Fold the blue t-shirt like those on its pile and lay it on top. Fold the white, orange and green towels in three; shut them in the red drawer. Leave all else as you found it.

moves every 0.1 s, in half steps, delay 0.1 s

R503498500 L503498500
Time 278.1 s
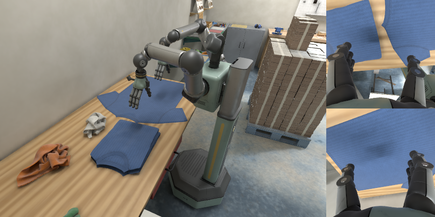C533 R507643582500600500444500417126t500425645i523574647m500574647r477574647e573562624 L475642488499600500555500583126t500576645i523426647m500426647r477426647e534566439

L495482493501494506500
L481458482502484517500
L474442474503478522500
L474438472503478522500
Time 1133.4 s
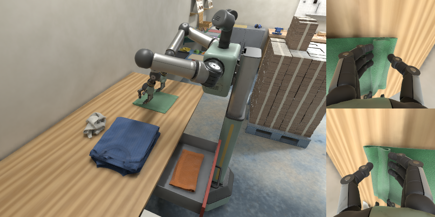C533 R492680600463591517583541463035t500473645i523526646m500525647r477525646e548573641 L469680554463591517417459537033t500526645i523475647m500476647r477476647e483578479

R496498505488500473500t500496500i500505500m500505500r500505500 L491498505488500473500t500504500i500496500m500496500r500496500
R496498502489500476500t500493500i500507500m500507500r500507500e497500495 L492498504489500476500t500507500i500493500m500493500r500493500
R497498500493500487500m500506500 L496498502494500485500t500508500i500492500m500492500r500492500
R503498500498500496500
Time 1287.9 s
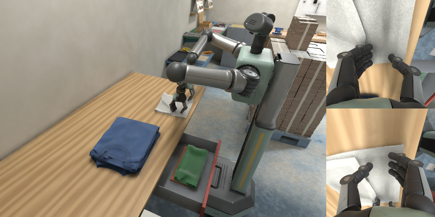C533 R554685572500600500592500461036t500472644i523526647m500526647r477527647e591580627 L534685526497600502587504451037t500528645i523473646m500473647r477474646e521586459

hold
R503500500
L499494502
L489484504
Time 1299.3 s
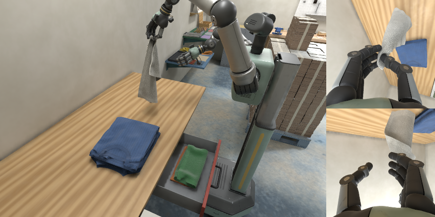C533 R532609566412547492509500400038t500472645i523527647m500527647r477527647e622555638 L488563529457588518559543431002t500507643i523493645m500488647r477493645e564523460

hold
hold
hold
hold
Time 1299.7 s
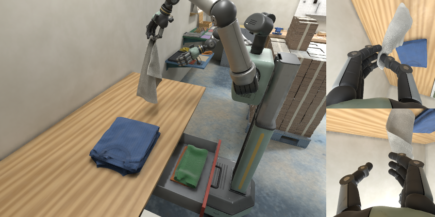C533 R532609566412547492509500400038t500472645i523527647m500527647r477527647e622555638 L488563529457588518559543431002t500507643i523493645m500488647r477493645e564523460

hold
hold
hold
hold
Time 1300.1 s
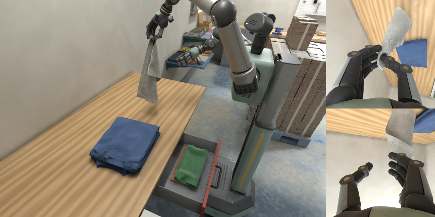C533 R532609566412547492509500400038t500472645i523527647m500527647r477527647e622555638 L488563529457588518559543431002t500507643i523493645m500488647r477493645e564523460

hold
hold
hold
hold
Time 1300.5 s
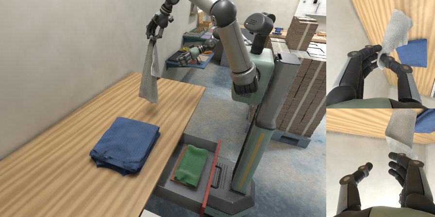C533 R532609566412547492509500400038t500472645i523527647m500527647r477527647e622555638 L488563529457588518559543431002t500507643i523493645m500488647r477493645e564523460

hold
hold
hold
hold
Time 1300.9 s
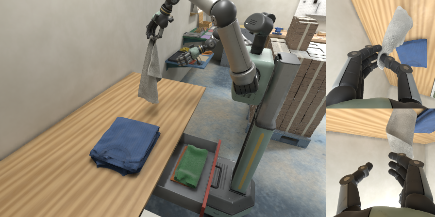C533 R532609566412547492509500400038t500472645i523527647m500527647r477527647e622555638 L488563529457588518559543431002t500507643i523493645m500488647r477493645e564523460

hold
hold
hold
hold
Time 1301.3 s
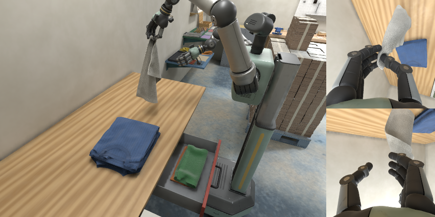C533 R532609566412547492509500400038t500472645i523527647m500527647r477527647e622555638 L488563529457588518559543431002t500507643i523493645m500488647r477493645e564523460

hold
hold
hold
hold
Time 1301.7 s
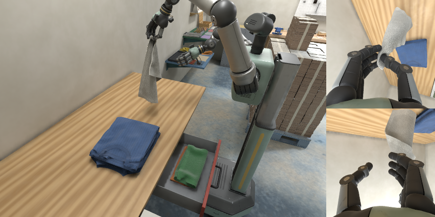C533 R532609566412547492509500400038t500472645i523527647m500527647r477527647e622555638 L488563529457588518559543431002t500507643i523493645m500488647r477493645e564523460

hold
hold
hold
hold
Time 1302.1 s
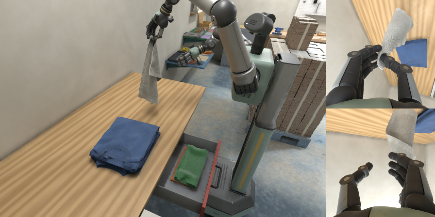C533 R532609566412547492509500400038t500472645i523527647m500527647r477527647e622555638 L488563529457588518559543431002t500507643i523493645m500488647r477493645e564523460

hold
hold
hold
hold
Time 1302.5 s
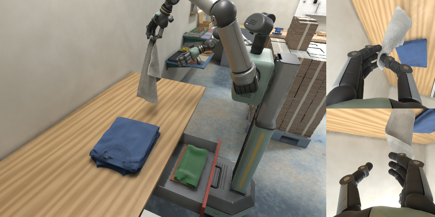C533 R532609566412547492509500400038t500472645i523527647m500527647r477527647e622555638 L488563529457588518559543431002t500507643i523493645m500488647r477493645e564523460

hold
hold
hold
hold
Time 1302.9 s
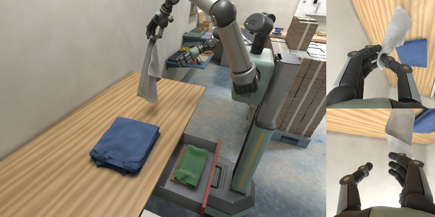C533 R532609566412547492509500400038t500472645i523527647m500527647r477527647e622555638 L488563529457588518559543431002t500507643i523493645m500488647r477493645e564523460

hold
hold
hold
hold
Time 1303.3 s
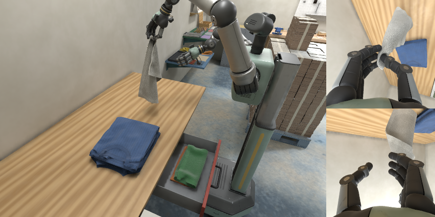C533 R532609566412547492509500400038t500472645i523527647m500527647r477527647e622555638 L488563529457588518559543431002t500507643i523493645m500488647r477493645e564523460

hold
hold
hold
hold
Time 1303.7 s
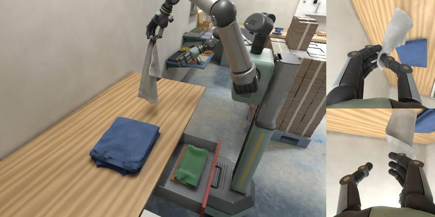C533 R532609566412547492509500400038t500472645i523527647m500527647r477527647e622555638 L488563529457588518559543431002t500507643i523493645m500488647r477493645e564523460

hold
hold
hold
hold
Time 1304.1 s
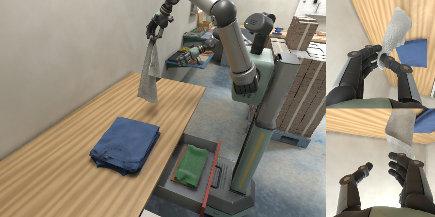C533 R532609566412547492509500400038t500472645i523527647m500527647r477527647e622555638 L488563529457588518559543431002t500507643i523493645m500488647r477493645e564523460

hold
hold
hold
hold
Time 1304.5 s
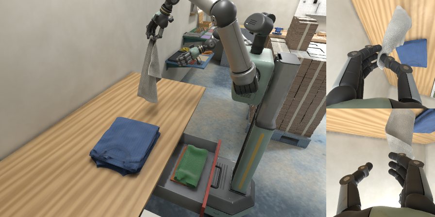C533 R532609566412547492509500400038t500472645i523527647m500527647r477527647e622555638 L488563529457588518559543431002t500507643i523493645m500488647r477493645e564523460

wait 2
R501498498500498500500 L502498497497508500500
R499496502500494500500 L502498497493514502500
R499496502502492501500 L504498498492518504500e507496503
R500496503502494501500 L506498499492518504500
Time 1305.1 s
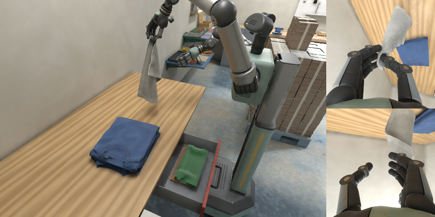C533 R532608566412547490511499401038t500472645i523527647m500527647r477527647e623557640 L488563529457588518555541427002t500507643i523493645m500488647r477493645e564523460

R500496503500494500500 L504498498491518505500
R499496502500492500500 L501498496491520505500
R499496502500492500500 L501500496489522504500
R499496502500494500500 L502500497489522504500
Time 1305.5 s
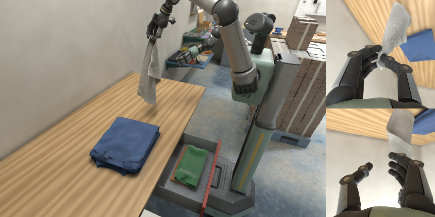C533 R531608567413547486516500401038t500472645i523527647m500527647r477527647e626561643 L489563529457588518542538417002t500507643i523493645m500488647r477493645e566522460

R499496502500494500500 L504498498489522504500
R499496502500492500500 L504498495489524504500
R499496502500492500500 L504498495489524504500
R499496502500492500500e515512510 L502498497488524506500i500501499
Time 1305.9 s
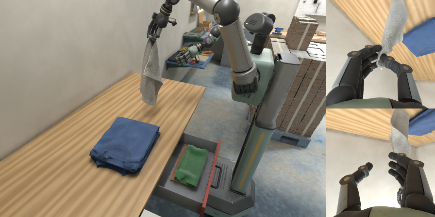C533 R530607567414547481521500402038t500472645i523527647m500527647r477527647e629564646 L489563529457588518525531408002t500507643i523493645m500487647r477493645e567522460

R500498500500492500500 L502498497488526506500
R499496502499494502500 L502498497488526506500e494502501
R499496502500494500500 L502498497488526506500i500501500
R499496502500492500500 L501498496486528504500
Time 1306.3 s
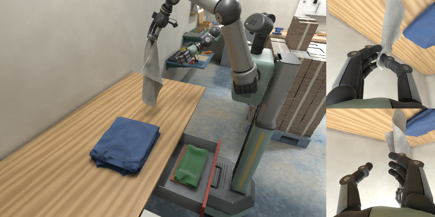C533 R530607568415547476527500404038t500472645i523527647m500527647r477527647e632567648 L489563529457588518506523403002t500507643i523494644m500487647r477493645e567521460

R497496500500492500500 L502498497485530506500
R499496502500494500500 L504498498487530507500e496502502
R499496502500494500500 L504498495487530507500
R499496502500492500500 L502500494486528504500t500492496
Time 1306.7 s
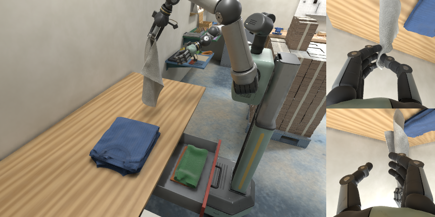C533 R529606569416547472531500405038t500472645i523527647m500527647r477527647e634569649 L489563529457588518486513402002t500507643i523493645m500487647r477494645e568521460

R499496502500492500500 L502498494485530506500
R499496502500494500500 L502498497485530506500e498502503
R499496502500494500500 L504498498485530506500
R497496500500492500500 L502498497485530506500e489506501
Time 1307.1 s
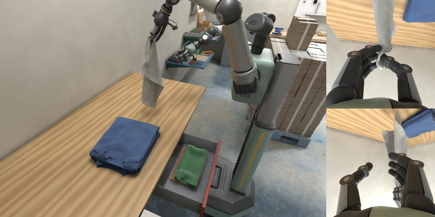C533 R528606569418547468537500407038t500472645i523527647m500527647r477527647e636571650 L489563528457588518461499408002t500507643i523493645m500487647r477494644e568521459

R497496500500492500500 L504498495485532506500
R499496502500494500500 L501500496485530506500
R499496502500494500500 L502498497487530507500
R499496502500492500500 L504498495487530507500e492504501
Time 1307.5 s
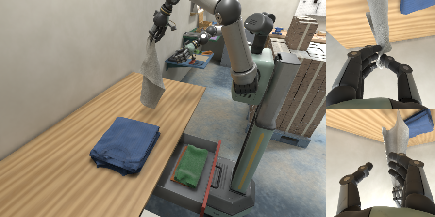C533 R527605570420547463542500409038t500472645i523527647m500527647r477527647e637573651 L489563528457588518441487420002t500507643i523493645m500487647r477494644e568521459

R499496502500492500500 L502498494485530506500
R499496502500494500500 L501500496485530506500
R499496502500494500500 L502498497486530504500
R499496502500492500500 L502498497486530504500e498502503
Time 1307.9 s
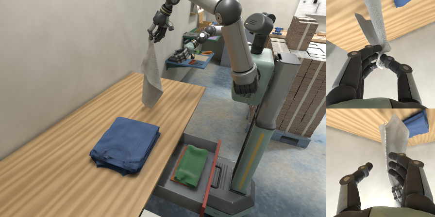C533 R527605571422547459547500411038t500472645i523527647m500527647r477527647e638574652 L489563527457588518425476438002t500507643i523493645m500487647r477494644e568521459

R497496500500492500500 L502498497487528507500e492504501
R497496500500494500500 L504498495487528507500
R497496500500494500500 L504498495488528506500
R500496500500492500500 L502498497488526506500
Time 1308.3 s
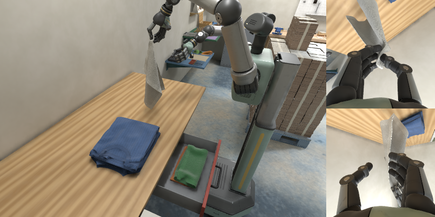C533 R526604572424547455551500414038t500472645i523527647m500527647r477527647e638575652 L489563527457588518415467459002t500507643i523493645m500487647r477494644e568521458

R499496502499492502500 L502498497488526506500e495502506
R498496503499494502500 L502498497488526506500e488506506
R499496502500494500500 L501498496488524506500
R497496500500494500500 L501498496489524504500r500501500
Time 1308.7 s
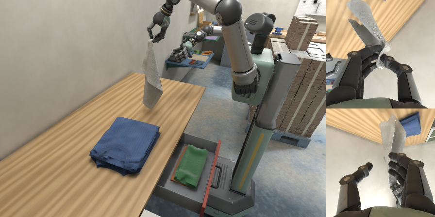C533 R525604572427547450556500417038t500472645i523527647m500527647r477527647e639577653 L489563527457588518410460481002t500507643i523493645m500487647r477494644e567521458

R497496500500492500500 L504498495489522504500
R499496502500492500500 L504498495489522504500
R499496502500494500500 L502498497489522504500
R499496502500494500500 L502498497491520505500e493502502
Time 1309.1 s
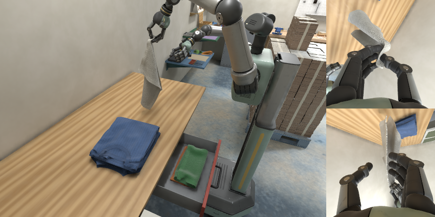C533 R524603573430547446560500420038t500472645i523527647m500527647r477527647e639577653 L489563527457588518410456500002t500507643i523493645m500487647r477494644e568521458

R499496502500492500500 L502498497492518504500
R497496500500492500500 L502500497492518504500e490504503
R497496500500494500500 L502498497492518504500
R499496502500494500500 L502498497492516504500
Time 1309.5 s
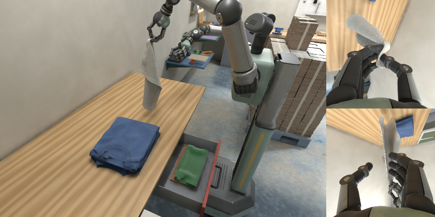C533 R523603574433547443565500424038t500472645i523527647m500527647r477527647e638577653 L489563527457588518413454517002t500507643i523493645m500487647r477495644e568521458

L502498497
hold
hold
hold
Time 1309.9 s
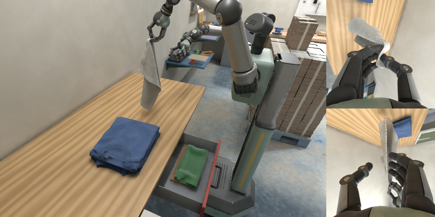C533 R523602574434547441567499425038t500472645i523527647m500527647r477527647e638578653 L489563527457588518415453525002t500507643i523493645m500487647r477495644e568521458

hold
R501498496
hold
hold
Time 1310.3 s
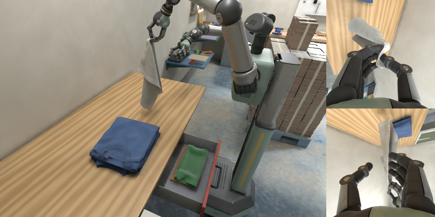C533 R523602574434547441567499425038t500472645i523527647m500527647r477527647e638578653 L489563527457588518415453524002t500507643i523493645m500487647r477495644e568521458

hold
hold
hold
hold
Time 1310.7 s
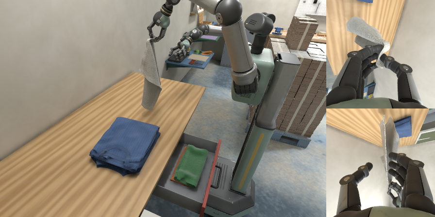C533 R523602574434547441567499425038t500472645i523527647m500527647r477527647e638577653 L489563527457588518415453524002t500507643i523493645m500487647r477495644e568521458

hold
hold
hold
hold
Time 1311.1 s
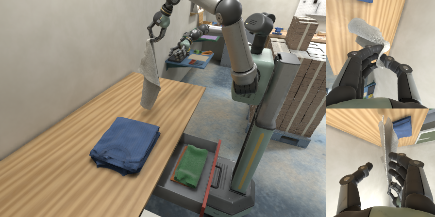C533 R523602574434547441567499425038t500472645i523527647m500527647r477527647e638577653 L489563527457588518415453524002t500507643i523493645m500487647r477495644e568521458

hold
hold
hold
hold
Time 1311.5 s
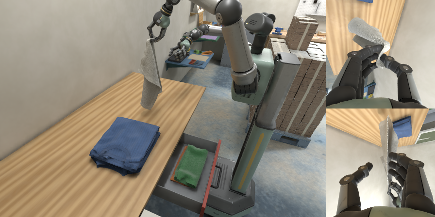C533 R523602574434547441567499425038t500472645i523527647m500527647r477527647e638577653 L489563527457588518415453524002t500507643i523493645m500487647r477495644e568521458

hold
hold
hold
hold
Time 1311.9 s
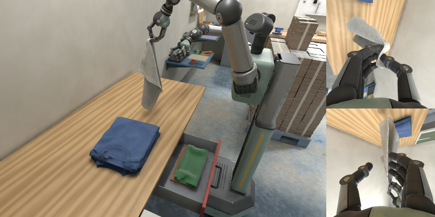C533 R523602574434547441567499425038t500472645i523527647m500527647r477527647e638577653 L489563527457588518415453524002t500507643i523493645m500487647r477495644e568521458

hold
hold
hold
hold
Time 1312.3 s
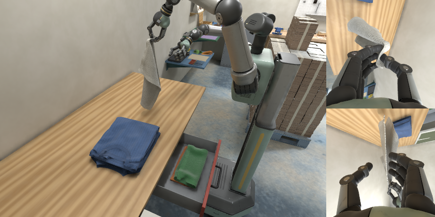C533 R523602574434547441567499425038t500472645i523527647m500527647r477527647e638577653 L489563527457588518415453524002t500507643i523493645m500487647r477495644e568521458

hold
hold
hold
hold
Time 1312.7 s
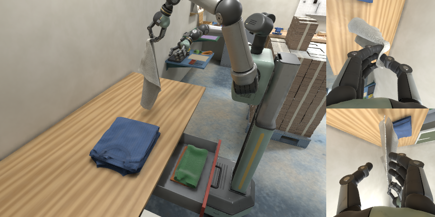C533 R523602574434547441567499425038t500472645i523527647m500527647r477527647e638577653 L489563527457588518415453524002t500507643i523493645m500487647r477495644e568521458

hold
hold
hold
hold
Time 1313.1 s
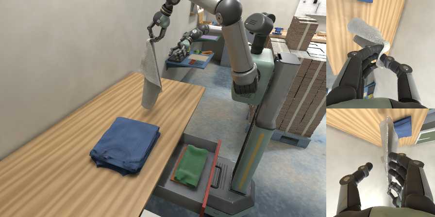C533 R523602574434547441567499425038t500472645i523527647m500527647r477527647e638577653 L489563527457588518415453524002t500507643i523493645m500487647r477495644e568521458

hold
hold
hold
hold
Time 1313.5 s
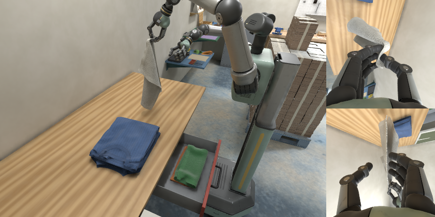C533 R523602574434547441567499425038t500472645i523527647m500527647r477527647e638577653 L489563527457588518415453524002t500507643i523493645m500487647r477495644e568521458

hold
hold
hold
hold
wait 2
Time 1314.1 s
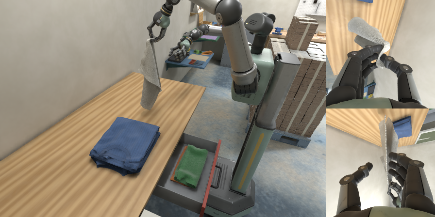C533 R523602574434547441567499425038t500472645i523527647m500527647r477527647e638577653 L489563527457588518415453524002t500507643i523493645m500487647r477495644e568521458

hold
hold
hold
hold
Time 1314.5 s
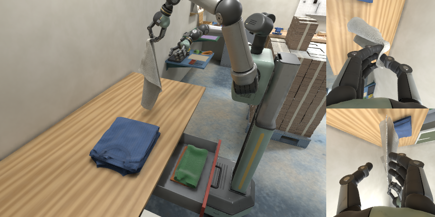C533 R523602574434547441567499425038t500472645i523527647m500527647r477527647e638577653 L489563527457588518415453524002t500507643i523493645m500487647r477495644e568521458

hold
hold
hold
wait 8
L502498497497506500500
